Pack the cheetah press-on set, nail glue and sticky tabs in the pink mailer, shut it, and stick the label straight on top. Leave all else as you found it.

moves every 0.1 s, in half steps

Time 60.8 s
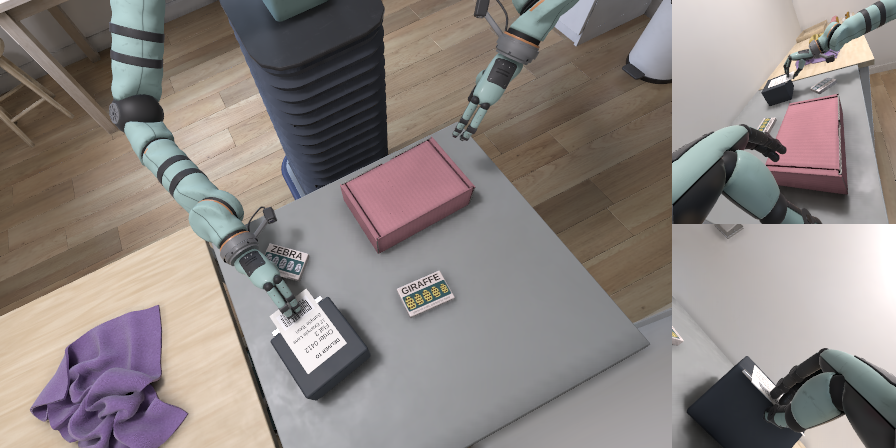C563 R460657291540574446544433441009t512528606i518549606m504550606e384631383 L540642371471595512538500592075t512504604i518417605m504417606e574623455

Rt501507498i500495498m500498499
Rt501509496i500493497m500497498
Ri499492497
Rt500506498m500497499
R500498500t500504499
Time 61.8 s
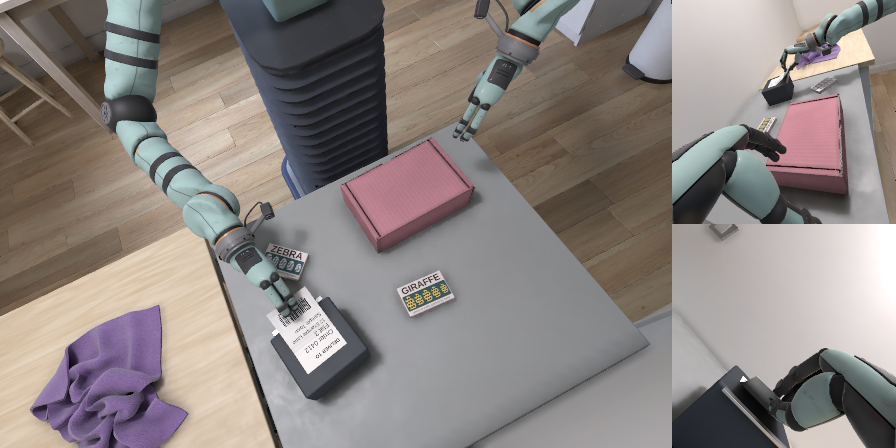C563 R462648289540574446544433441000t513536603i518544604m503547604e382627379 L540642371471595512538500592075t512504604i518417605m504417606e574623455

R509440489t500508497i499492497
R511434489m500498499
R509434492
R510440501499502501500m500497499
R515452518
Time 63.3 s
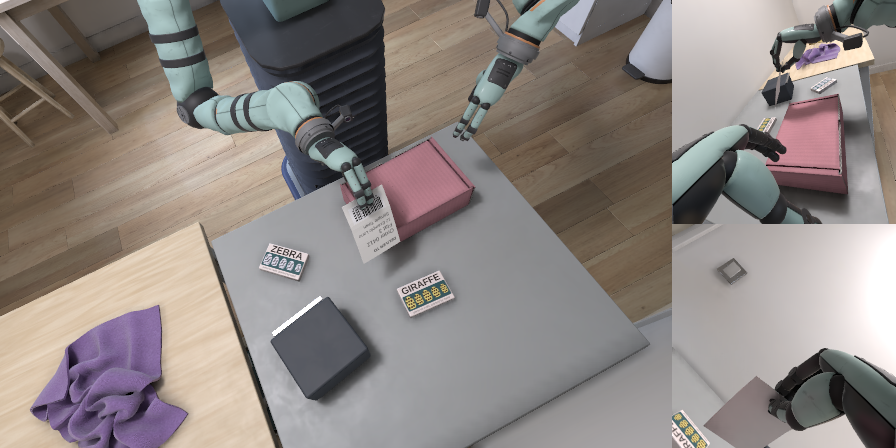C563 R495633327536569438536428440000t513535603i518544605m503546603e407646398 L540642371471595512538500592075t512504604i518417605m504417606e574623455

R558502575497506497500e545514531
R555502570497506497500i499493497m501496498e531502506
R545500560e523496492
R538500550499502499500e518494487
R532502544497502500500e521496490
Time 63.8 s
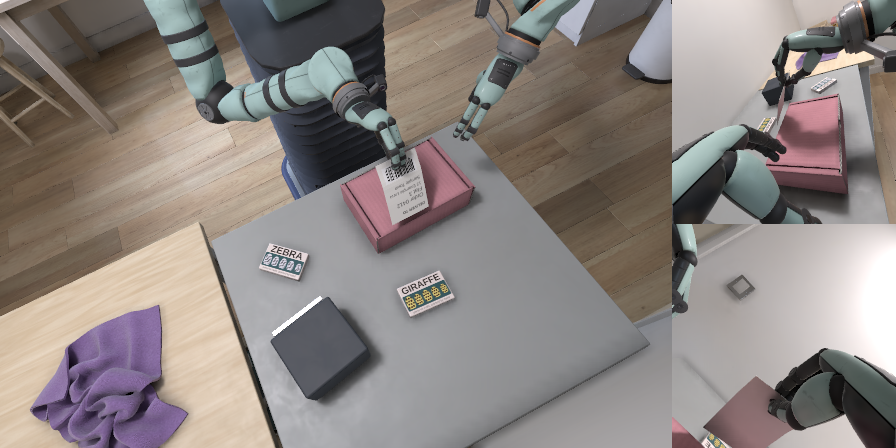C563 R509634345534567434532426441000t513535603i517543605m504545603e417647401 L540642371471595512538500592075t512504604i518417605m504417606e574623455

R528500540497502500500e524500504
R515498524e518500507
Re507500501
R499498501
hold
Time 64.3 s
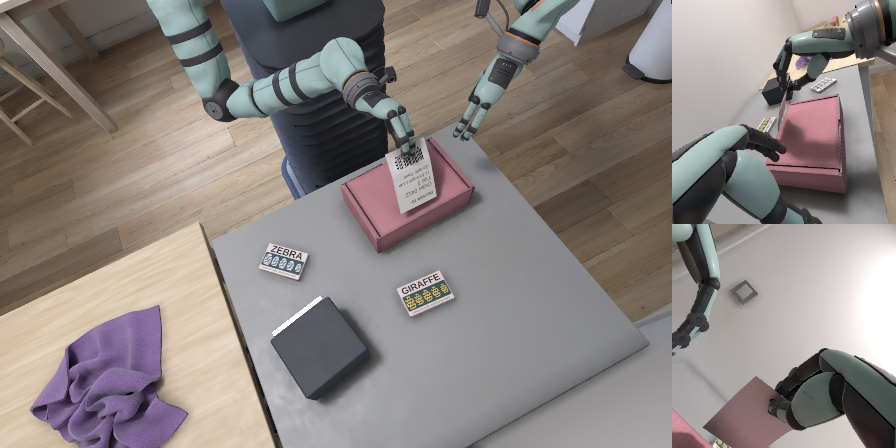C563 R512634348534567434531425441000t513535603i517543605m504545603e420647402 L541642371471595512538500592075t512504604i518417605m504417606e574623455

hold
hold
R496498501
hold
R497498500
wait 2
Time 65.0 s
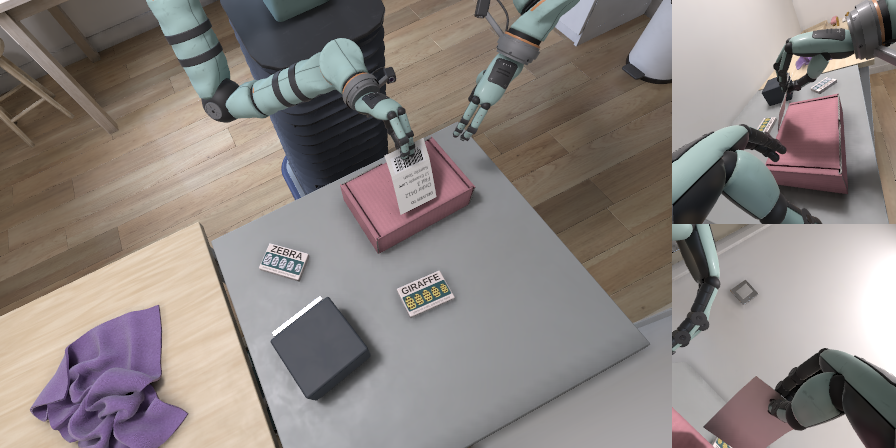C563 R512635348534567434531425441000t513535603i517543605m504545603e419647402 L541642371471595512538500592075t512504604i518417605m504417606e574623455

hold
R499508501506504489500
R499518501510506479500 L497498500
R497518503507504484500 L492500494500496503500
R496516504 L485504487503490508500
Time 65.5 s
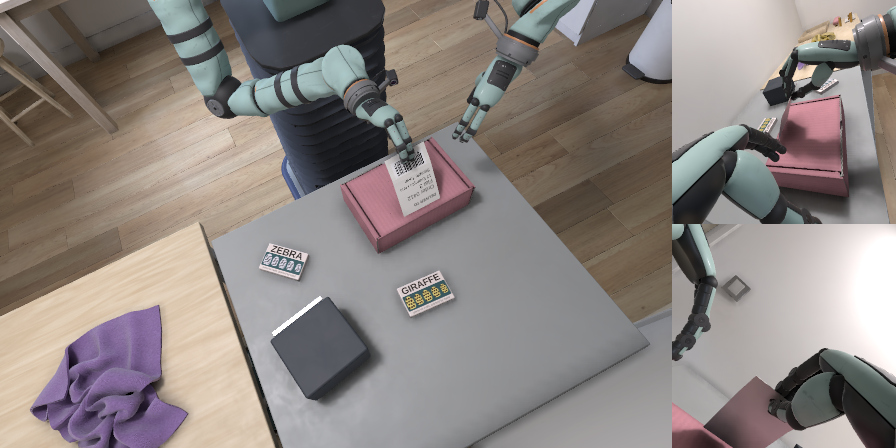C563 R512638348539566436522426437000t513535603i517543605m504545603e419648405 L540643370469594512536500593075t512504604i518417605m504417606e574623455

R493516510503500500500 L473510479504484513500
R487518518 L465514470506480517500
R486522523504500501500e483502511 L461518466506478520500
R489524523504500501500 L459518464506476520500
R489528520504500501500 L459518464504474521500e456528484
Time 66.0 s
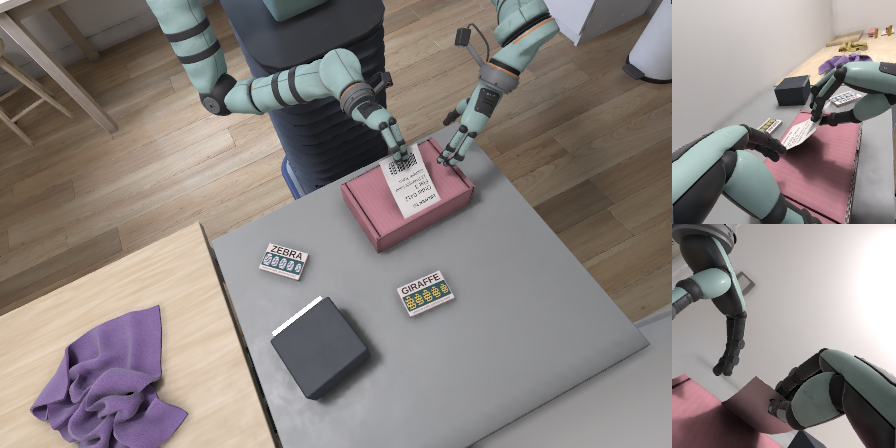C563 R509645353538569438523428434000t513535603i517543605m504545603e416649409 L530648361451587509517499599075t512504604i518417605m504417606e567628450

R490532518503498503500 L459520464503474520500
R491530514 L463518469501478518500
R493530510501500501500 L466516474500480517500
R494526508 L473518481499486513500
R496520507 L479520490499492510500
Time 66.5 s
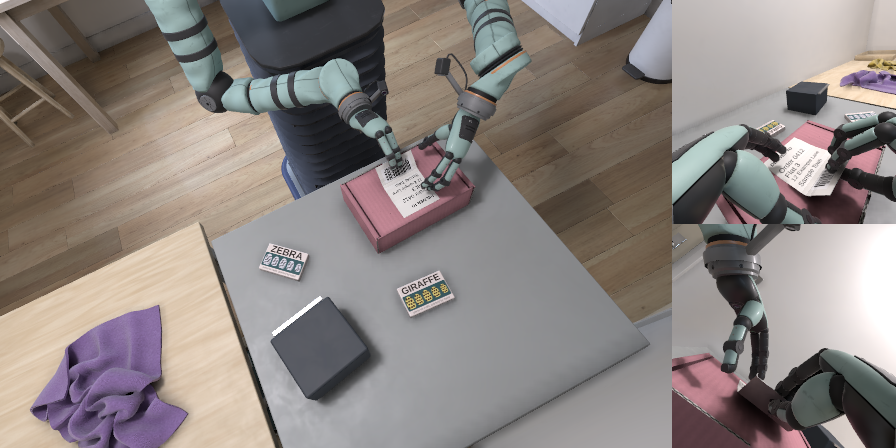C563 R507654356537570439524429433000t513535603i517543605m504545603e413650412 L521653353437578500500500600075t512504604i518417605m504417606e557634448

R499510504 L489520497
L497516500
R499498501 L499512501
Lm499500500
L496496507499500501500
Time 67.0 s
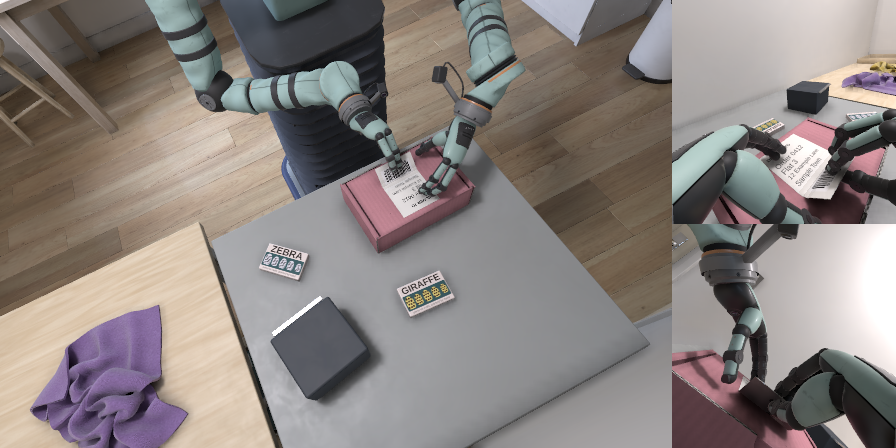C563 R507655356537570439524430433000t512535603i517543605m504545603e412650413 L520656353436577498499501600075t512504604i518417605m505417605e554636449

L491486514496496504500
L484486530491488506500m498501500
Rt501505498i500496498 L476492544487478504500m499500500
Rt500502499i500499499m500499499 L472500539483472503500m501500500
R499494501t500499500i500501500m500501500 L476506527480472503500m501500500
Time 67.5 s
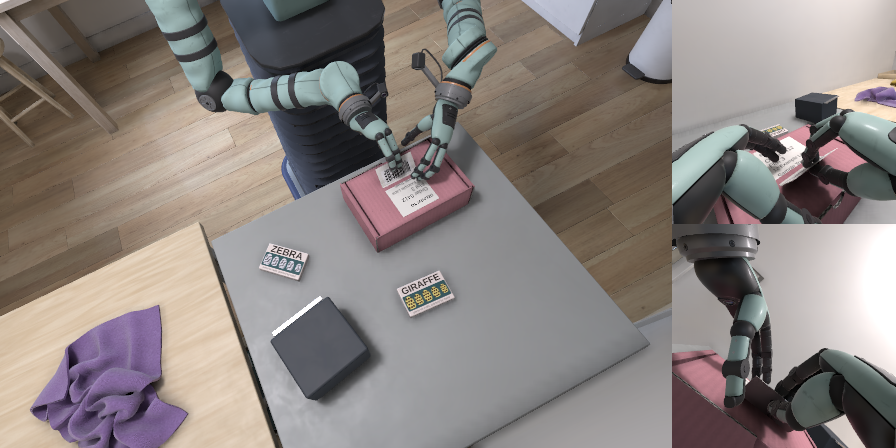C563 R507655356537570439524430433000t512534603i518544604m504545603e412650413 L515655360435573478481512597074t512504604i518417605m503417605e549643462

R499494499t500499500i500501500m500502500 L484516510480472503500
R500494497t500498500i500502500m500502500 L490522499480472503500
R500496497t500497500i500503500m500503500 L493520496484476501500e456518529
R499496499t500494501i500507501m500505501 L492516497487480499500e474510520
R500496500t500492501i500507501 L494510500493488499500e486504511
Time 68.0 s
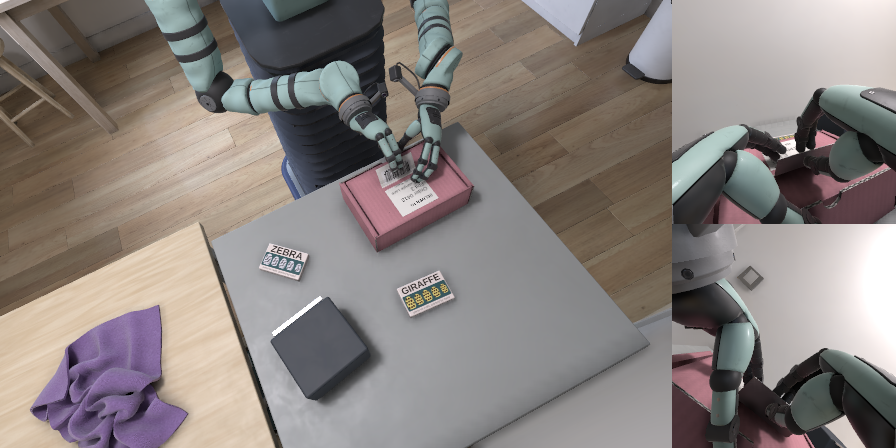C563 R508654355537570439524430433007t513530604i518549605m504550603e413650412 L513660359443567453460527588075t512504604i518417605m505417605e535650472

Rt500492501m500504502 Lm498500500e494500503
Rt500493500i500503500
L499502499
Rt501496500 Lm497501501
Rm500501500
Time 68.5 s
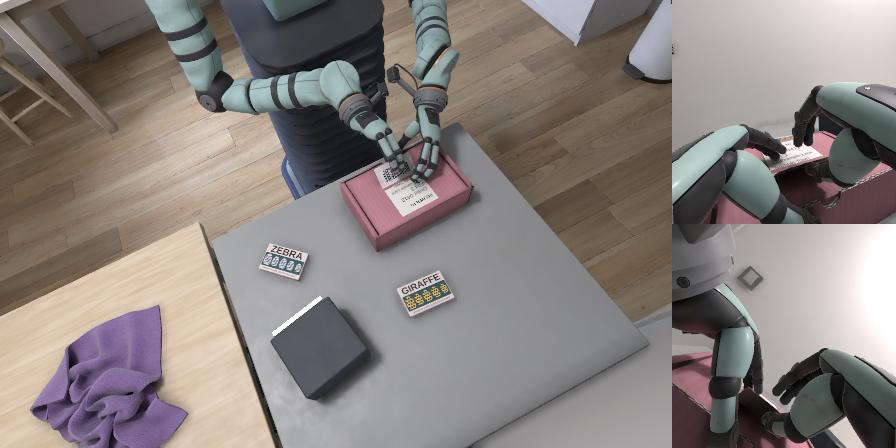C563 R508654356537570439524430433019t512522604i518553605m504553605e413650412 L513660359443567452459528587074t512504604i518417605m505417605e534650473

Rt501499501
Rt501501501 Lm496500501
R503498500
Rt502502500
R500498500t502502500 Lm497501500
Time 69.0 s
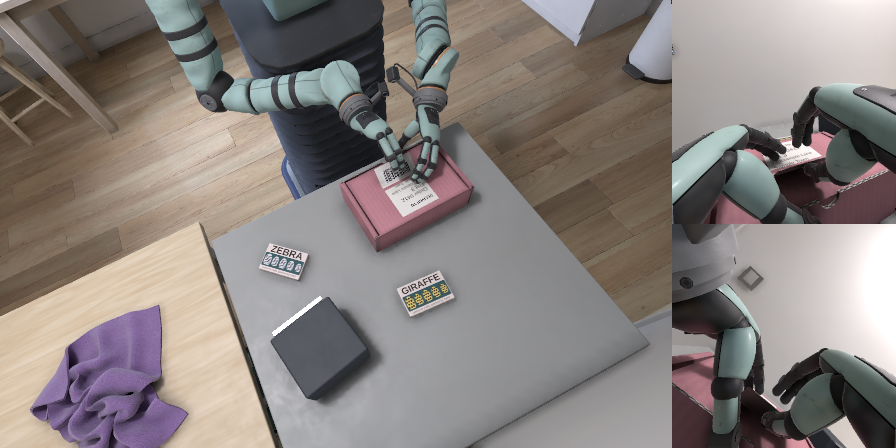C563 R508654356537570439524430433018t512523605i518553605m504554605e413650412 L512660359443567452459528587075t512504604i518417605m504416605e534650473

Rt502502500 Lm497502500
R497496503t502502500
R496492510t502502500 L500504500
R493490516t501502500
R489486523 Lm496501501
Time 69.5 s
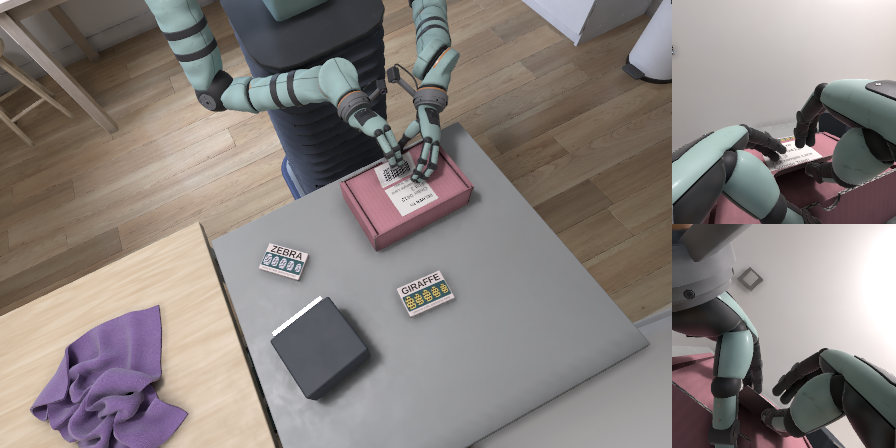C563 R507653358537570439524430433016t514525605i518553605m504554605e412650413 L513660359443566452459528587075t512504604i518417605m504418605e534650473

R487486527t499501499
R486488528e487504513
R484486530e486502514
R484486532e484502521
R487488524
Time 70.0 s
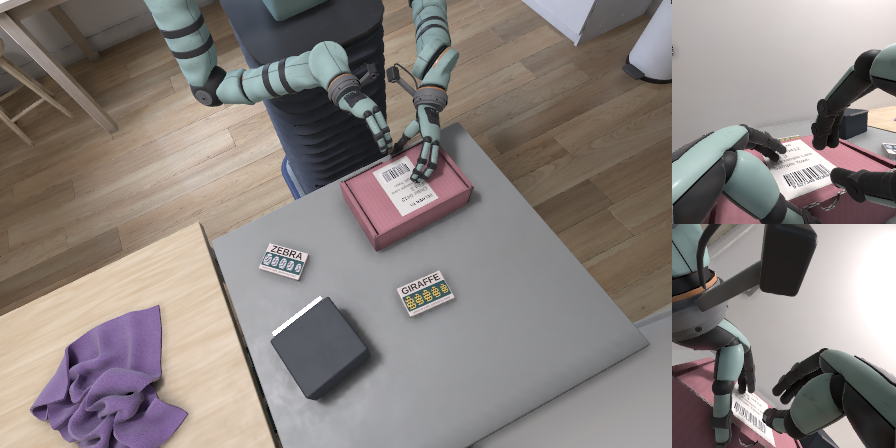C563 R502650366537570439524430433015t513525604i518553605m504554605e408651418 L512660359443566452459528587075t512504604i518417605m503417605e534650473

R493494513
hold
hold
hold
hold
R467484501t500496500i500504500m500504500 L497492508503504500500e518496502
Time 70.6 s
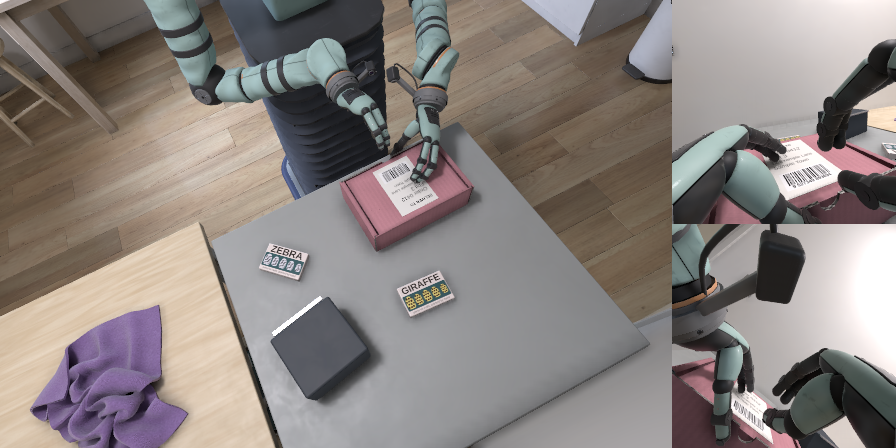C563 R501649367537570439524430433016t513525604i518553605m504554605e408651419 L512659359443567452459528587075t512504604i518417605m503417605e534650473

R432472502t500490500i500509500m500509500 L493480518503506500500e532494507
R418470502t500486500i500514500m500514500 L481478530e515498518
R417470501t500486500i500514500m500513500 L476486538501502501500m502500499
R422470490i500509500 L474500539m503499499
R432474477e439480487 L477514534
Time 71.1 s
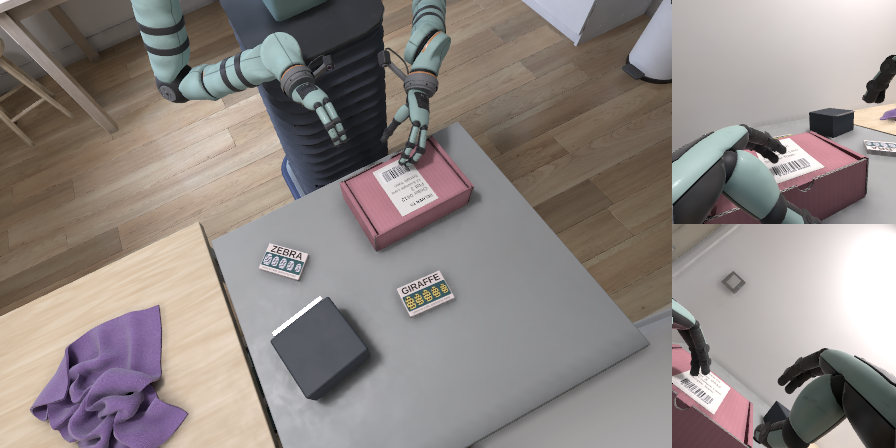C563 R480642365538570440525430433048t513509604i518570605m504570605e389648421 L507657368442567454461527588074t512504604i518417605m502418605e535650479

R438476463e442476476 L486518520
R441478454e444472474 L496514507
R441478452e444470474 L499508501
R446478457e449468477
R468484476e470480487 Lm499500501
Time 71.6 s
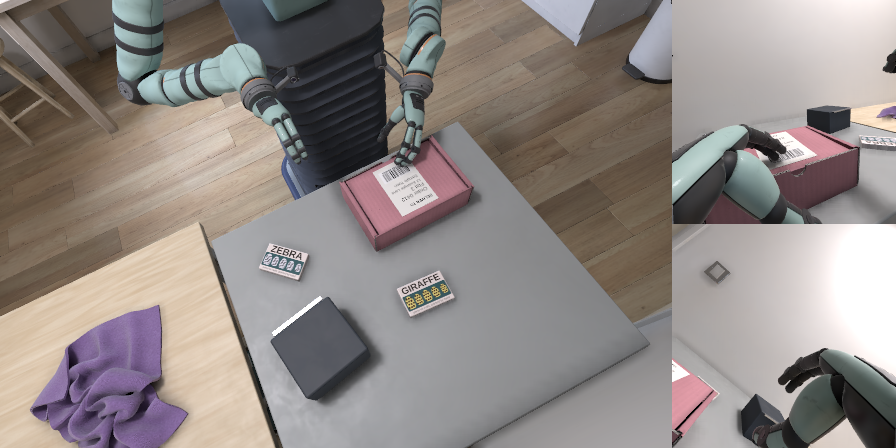C563 R465636353538570440525430433050t513508604i518570605m504570605e373640414 L506660370442567454461527588075t512504604i518417605m504416604e534650482

R489492491e492494497 Lm499501501
Re500502500
R501498501 Lm499502501
Lm498503501
hold
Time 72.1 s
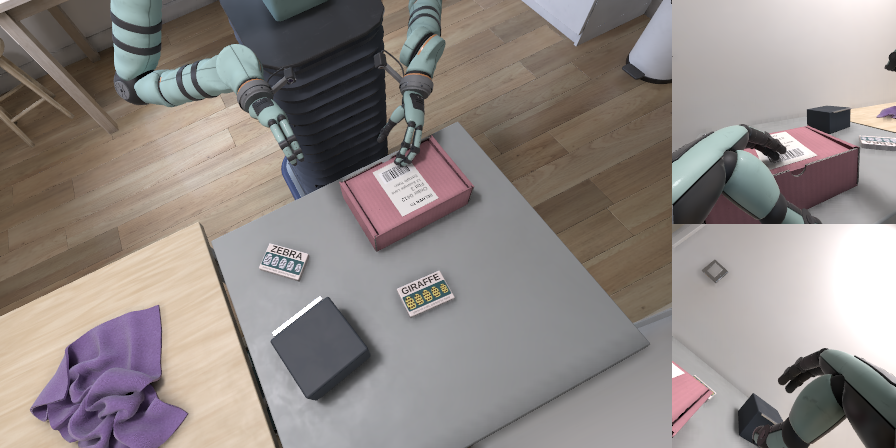C563 R464636353537570439524430433050t513508604i518570605m504570605e372640413 L506660369442567454462528588075t512504604i518417605m504416605e534650482

L500488500
L501466501m498503501
L514450509m499501500
L535450519m501499499
L558454527
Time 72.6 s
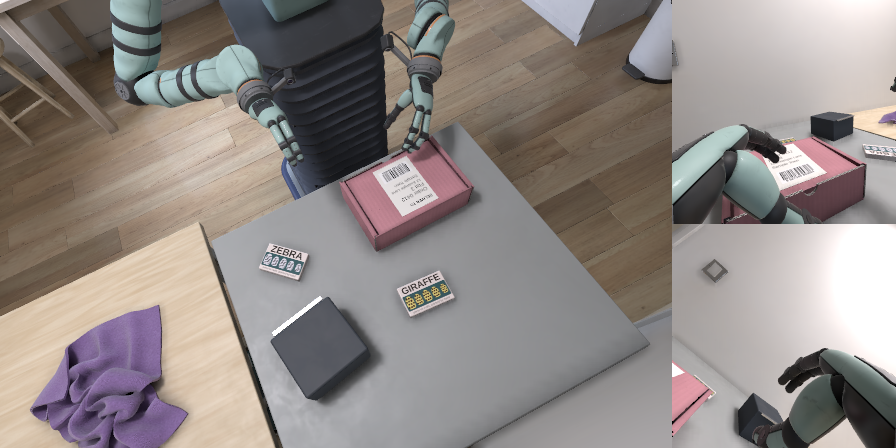C563 R464636352537570439524430433050t513508604i518570605m504570605e372640413 L511651372442567454462527588074t512504604i518417605m503418605e537650482

L571454534
L576456537
L576458537
L576458537
L578458536
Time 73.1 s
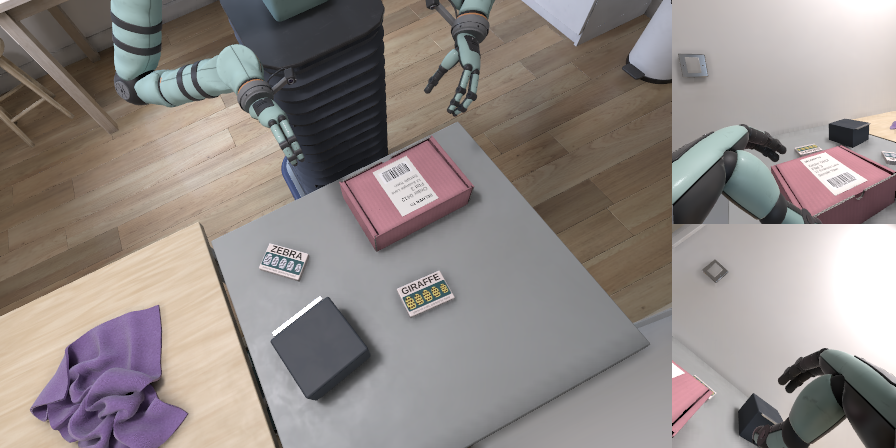C563 R464636353537570439524430433050t513508604i518570605m504570605e372640413 L532639382441567454462527588075t512504604i518417605m504417605e556641491

L559466529
L527482516
hold
hold
hold
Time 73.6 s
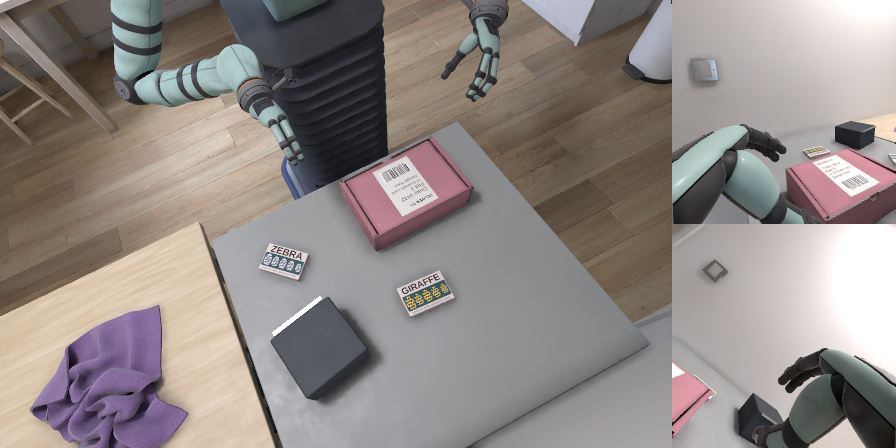C563 R464636353537570439524430433050t513508604i518570605m504570605e372640413 L538636385441567454462527588075t512504604i518417605m504417605e564635495

hold
L500498500
hold
hold
hold
hold
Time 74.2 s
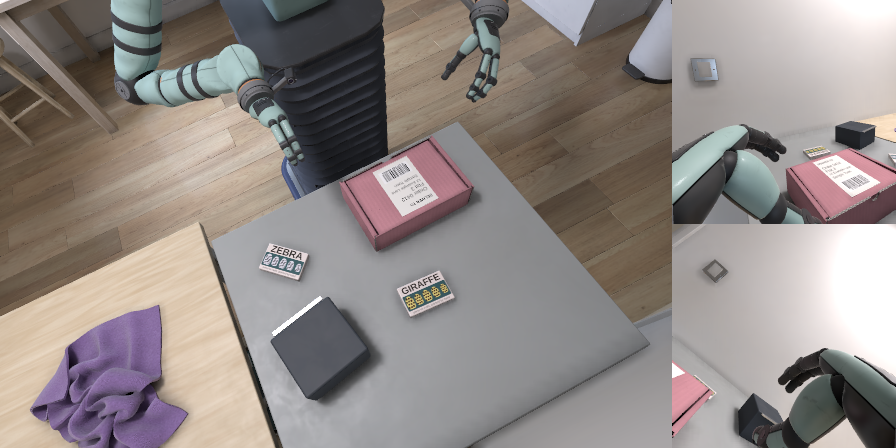C563 R464636353537570439524430433050t513508604i518570605m504570605e372640413 L538636384441567454462527588075t512504604i518417605m504417605e564636495

hold
hold
hold
hold
hold
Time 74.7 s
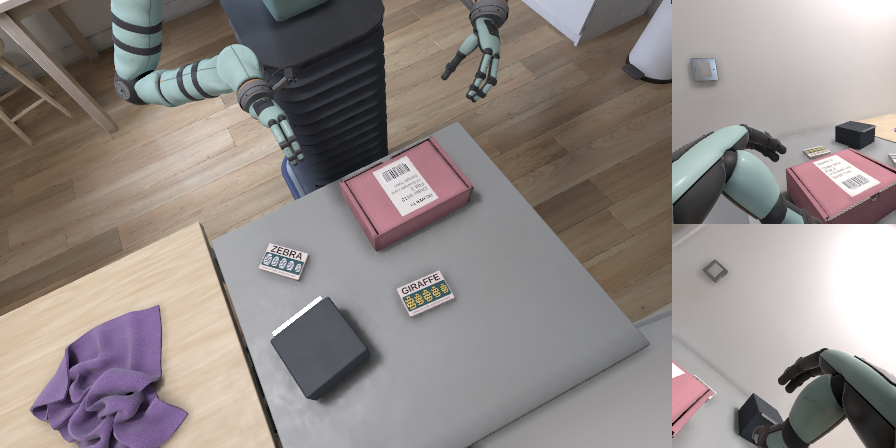C563 R464636353537570439524430433050t513508604i518570605m504570605e372640413 L538636384441567454462527588075t512504604i518417605m504417605e564636495

done
